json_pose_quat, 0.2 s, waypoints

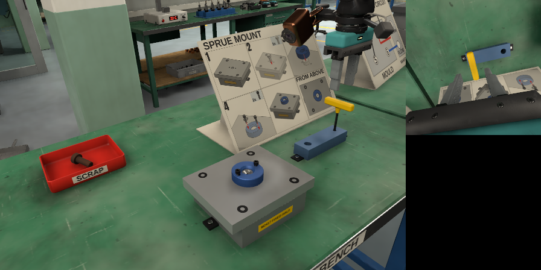R 625 -266 161, 0 0 -100, 33 94 0, 46. Camera 457 479 422, 56 -68 -48, -79 -60 -7
{"arm": {"position": [0.625, -0.266, 0.161], "rotation": [0.000, 0.167, 0.986, 0.002], "gripper": 0.046}}

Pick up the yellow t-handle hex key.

{"arm": {"position": [0.625, -0.266, 0.144]}}
